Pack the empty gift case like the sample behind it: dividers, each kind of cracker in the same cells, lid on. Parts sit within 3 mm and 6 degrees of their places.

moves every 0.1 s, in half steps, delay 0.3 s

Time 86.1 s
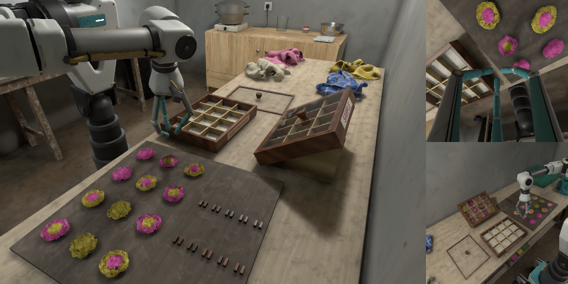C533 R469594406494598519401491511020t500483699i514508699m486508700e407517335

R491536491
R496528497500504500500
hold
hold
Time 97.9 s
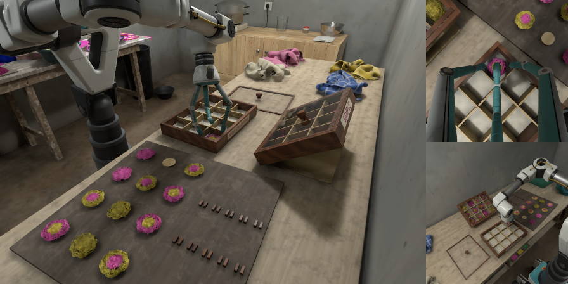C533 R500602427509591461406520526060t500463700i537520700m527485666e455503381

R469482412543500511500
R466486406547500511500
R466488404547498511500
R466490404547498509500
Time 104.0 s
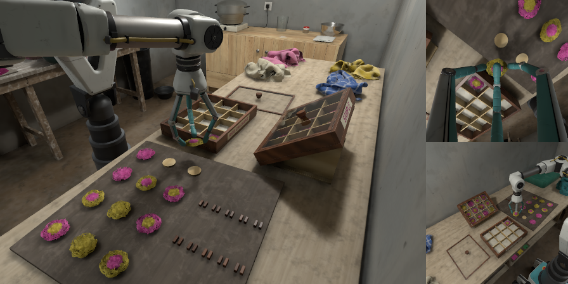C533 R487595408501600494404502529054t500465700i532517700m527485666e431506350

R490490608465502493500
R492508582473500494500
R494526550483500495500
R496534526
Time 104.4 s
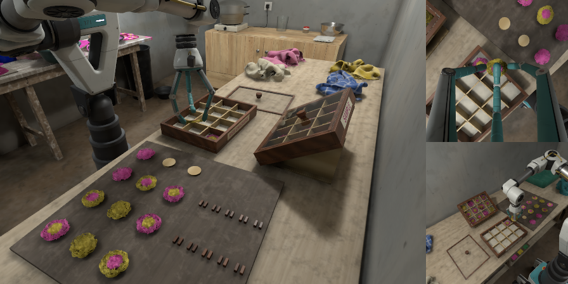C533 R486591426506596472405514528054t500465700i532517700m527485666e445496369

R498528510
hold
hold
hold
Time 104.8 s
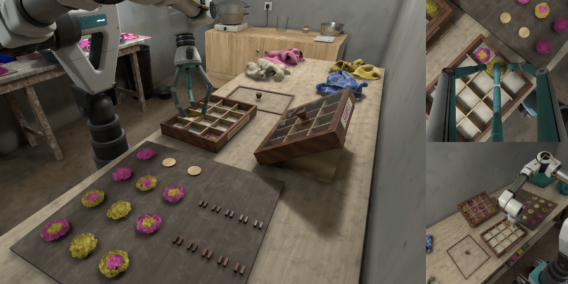C533 R485593435509591460405520526054t500465700i532517700m527485666e454495385

hold
hold
hold
hold
hold
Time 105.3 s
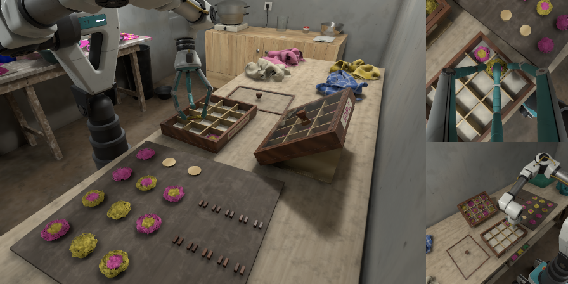C533 R485596436509591460406520526054t500465700i532517700m527485666e455496385

R497510504
R497520504500498500500
R497532504
R499538504
R499538504500498500500
R499534504
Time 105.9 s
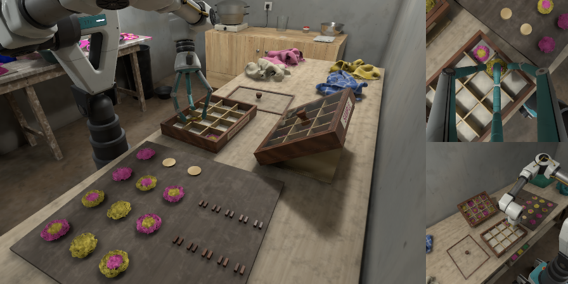C533 R485598436509591460405520525054t500465700i532517700m527485666e456498386

R500528502
R498524502
hold
R500508502
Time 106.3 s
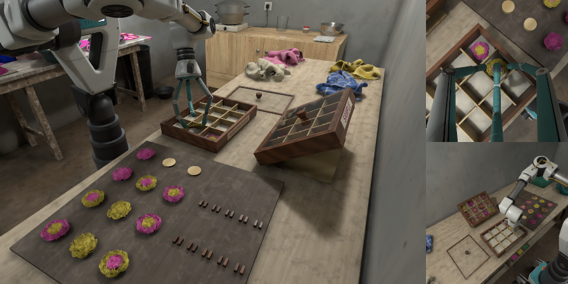C533 R485604436509591460405520524054t500465700i532517700m527485666e457501386

hold
hold
hold
Rt500494500i503502500
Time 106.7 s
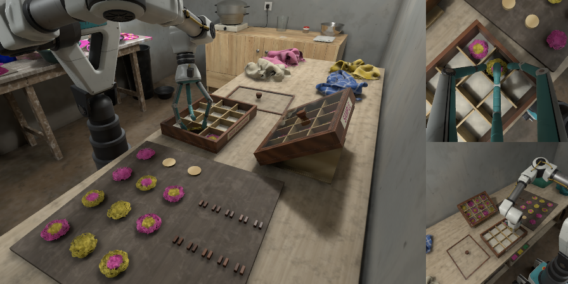C533 R485606436509591460405520524054t500465700i532517700m527485666e458503386

Ri504503500
Rt500493500i506503500
Rt500498500i502502500
Rt500501500i502502500
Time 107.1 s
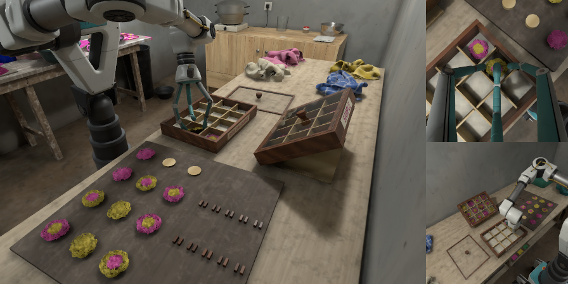C533 R485607436509591461405520524059t500461700i533518700m527485666e458503386

Rt500503500i502502500
Rt500502500
hold
hold
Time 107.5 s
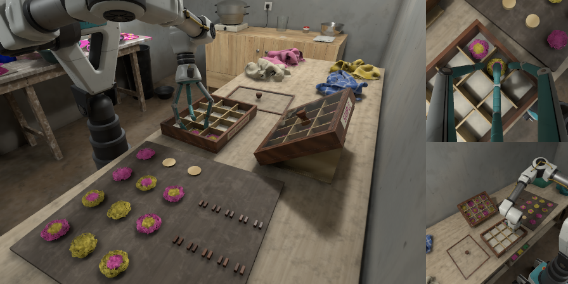C533 R485607436509591461405520524060t500460700i534518700m527485666e458503386

R500482502i503501501
R498466500
R492446487502500500500
R482438469506500503500i499500500
R469448439514500504500t500499500i499500499
R455464408521500505500
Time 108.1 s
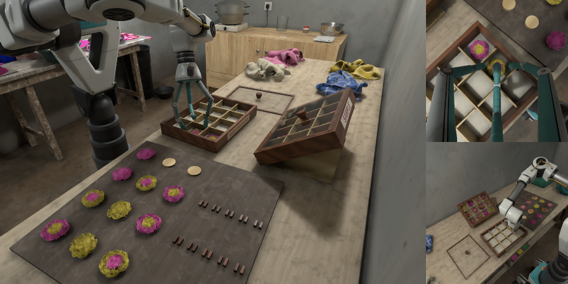C533 R485604436509591461405520524061t500461700i536519701m527485666e456500385

R444480386527500506500e381504340
R438488377531500507500i500501500e357516337
R436492373531500509500
R436492373529500508500
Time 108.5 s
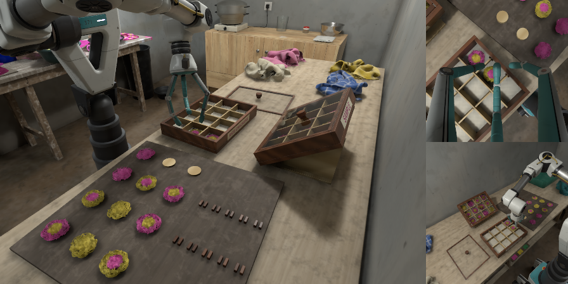C533 R481597428508594466405517525061t500460700i535519700m527485666e448497373

R438492373529500508500
R438492373529500508500
R438492375529502506500
R438494373529502506500e315550438
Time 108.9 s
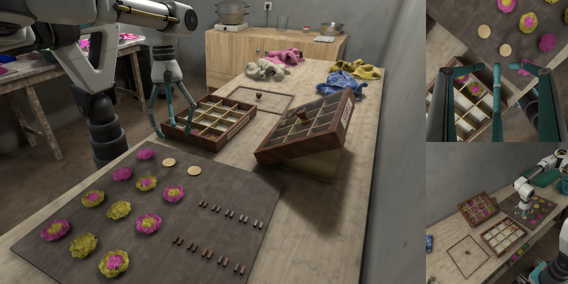C533 R471595408504598483404509528061t500460700i535520700m527485666e424500347

R440494374529500506500e328546458
R440494374529500508500e340546472
R440492374529500508500e357544484
R440496378529500508500e380540494
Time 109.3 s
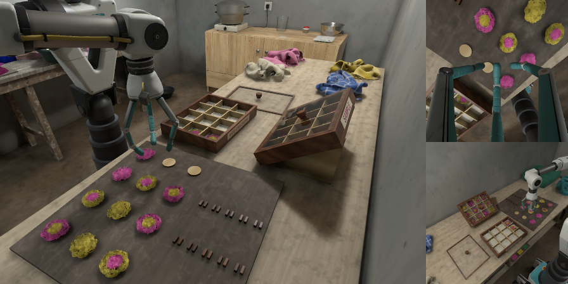C533 R460594385500600502404499529061t500460700i535520700m527485666e386510330

R447506393525500506500e405532500
R458520415519500505500e433528502
R474532445512500504500
R486538474
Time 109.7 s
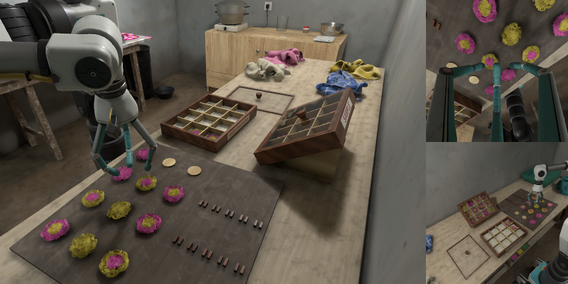C533 R451594368496598517404491528061t500460700i535520700m527485666e370515328

R495528491
hold
hold
hold
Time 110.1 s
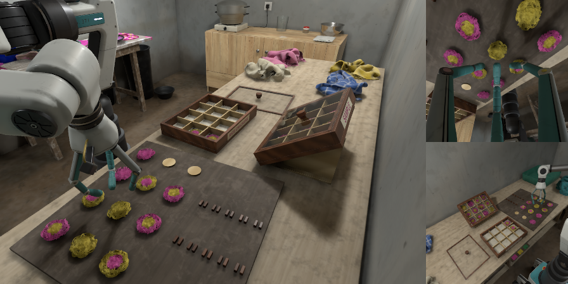C533 R445598357493596527405486527061t500460700i535520700m527485666e362519329

hold
Rt500497500i502501500
hold
hold
hold
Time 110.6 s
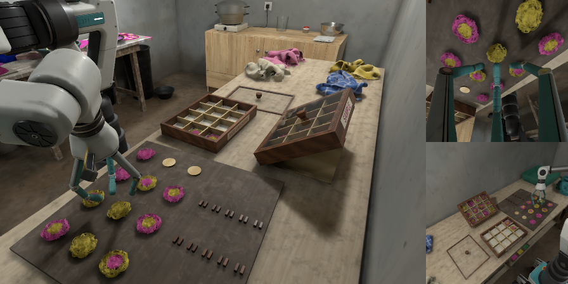C533 R445600357493596526405486527062t500459700i535520700m527485666e362520328

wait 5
R501506494
R504514484
R508526477
R510530473
R507532479
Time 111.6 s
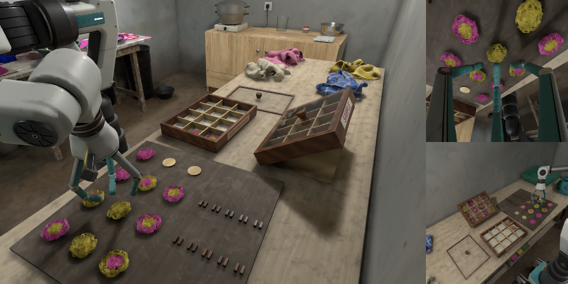C533 R445601356493596526405486527064t500457700i537521700m527485666e362520328

R504528488
R502518498
R500508502
hold
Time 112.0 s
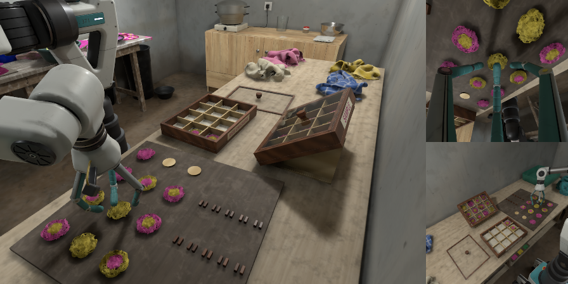C533 R446605352493596527405486527064t500457700i537521700m527485666e363522328

hold
R500498502
hold
Rt500507500i494497500
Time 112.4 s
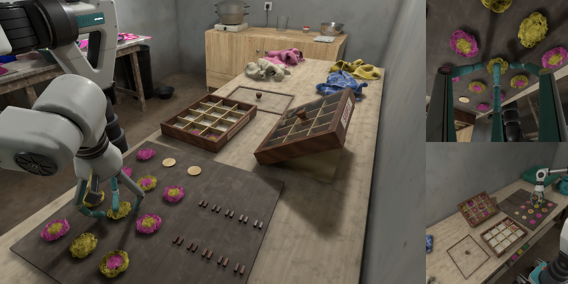C533 R447608351493596526405486527064t500457700i537521700m527485666e364522328

hold
Rt500507500i494497500
Rt500504500i497498500
Rt500505499i496497499
Rt500506499i494495499
Rt500506499i494494499
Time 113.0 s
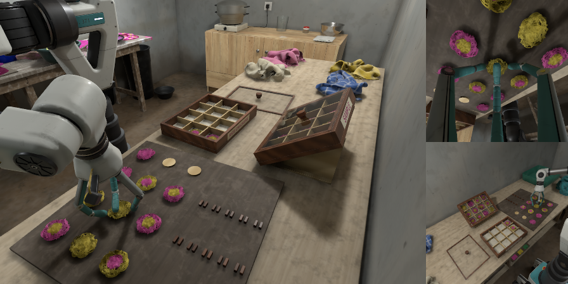C533 R447608351493596526405486527056t500464700i531519700m527485666e364522328

Rt500506499i494492499
Ri495491499
Ri496491499
hold
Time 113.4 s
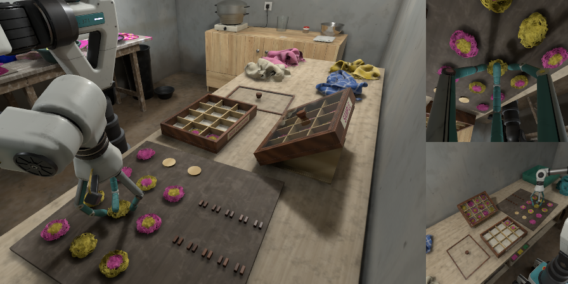C533 R447608351493596526405486527054t500466700i530519700m527485666e364522328

hold
R499480504
R500464510
R507452533494500497500
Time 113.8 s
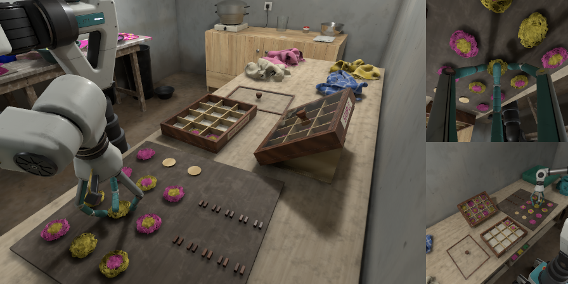C533 R447608351493596526405486527054t500466700i531518700m527485666e364522328

R513450563488500496500
R521458598483500495500e531472499
R528466624477500494500e559464501
R530474638475500494500e577462502
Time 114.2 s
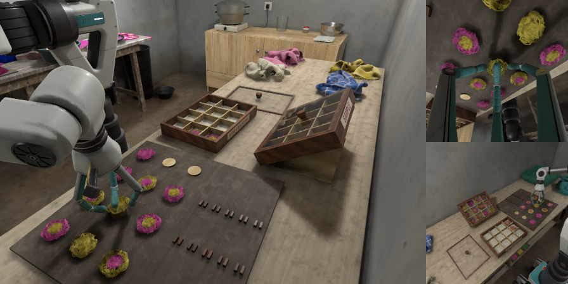C533 R447603354494597525405487527054t500466700i532518700m527485666e364521328

R530474646475500494500e604456510
R530478648475500494500
R530478648473500494500
R530480648473500494500
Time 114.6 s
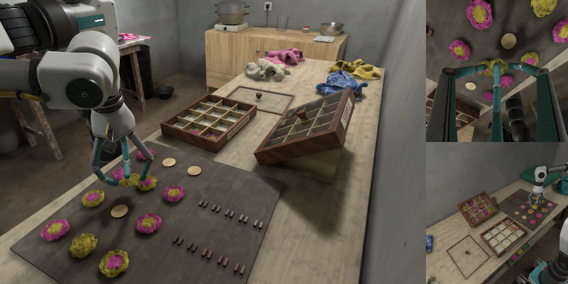C533 R452598369496599514404493528054t500466700i532518700m527485666e371516328

R530478648473500494500
R530480646475500494500e675440583
R530480646475500492500e674438609
R530480648475500492500
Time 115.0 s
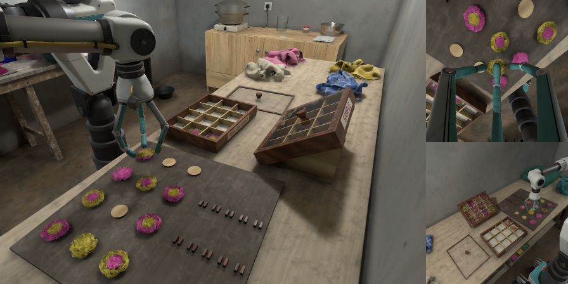C533 R458595395500600497404501529054t500466700i532518700m527485666e402505335

R530480648475500492500
R530480646473500494500
R531482644475500494500
R525496629477500494500
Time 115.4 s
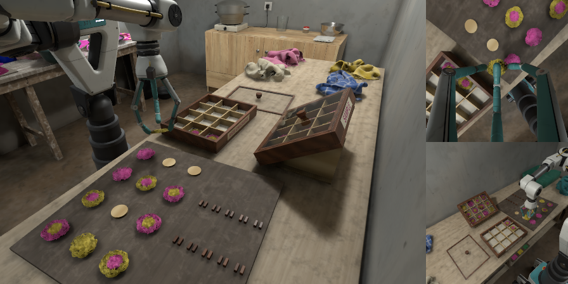C533 R463591417504598482404509528054t500466700i531518700m527485666e431495355

R520512608481500493500
R514528571
R506536537
R502530514
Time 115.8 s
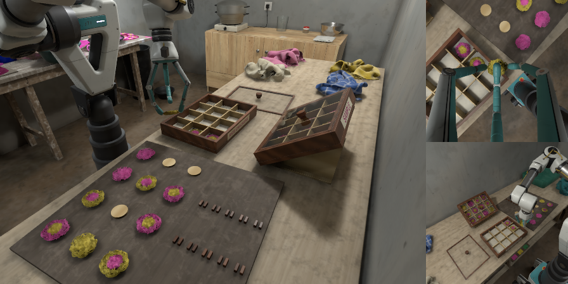C533 R468589436506595469405515527054t500466700i532518700m527485666e448491377

hold
hold
R498502502498500500500
hold
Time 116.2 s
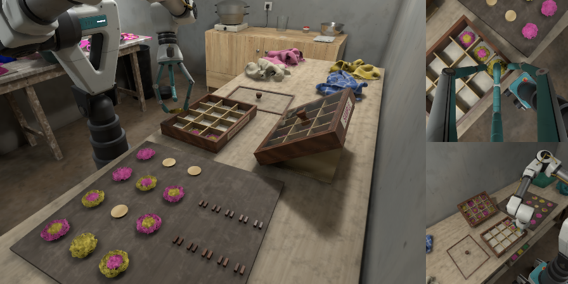C533 R470594445508593464405518526054t500466700i531518700m527485666e455492389

hold
hold
hold
hold
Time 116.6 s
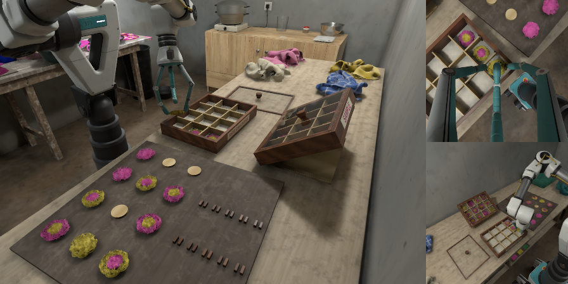C533 R470595445509593464405519526054t500466700i531518700m527485666e455493390

R499508504
R499520504
R499532504500498500500
R499538504
R499538504
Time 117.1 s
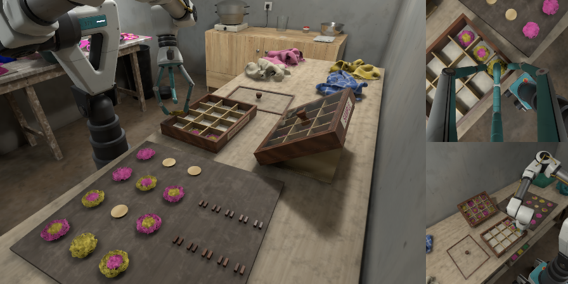C533 R470596445509593464405519526054t500466700i532518700m527485666e456493390

R497534504
R500528502
R500524502
hold
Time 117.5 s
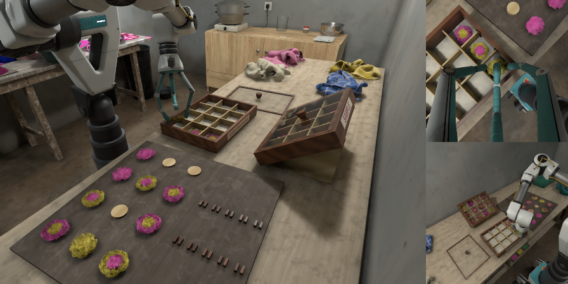C533 R470602445509593464405519525054t500466700i531518700m527485666e458497391

hold
hold
hold
Rt500494500i500500501
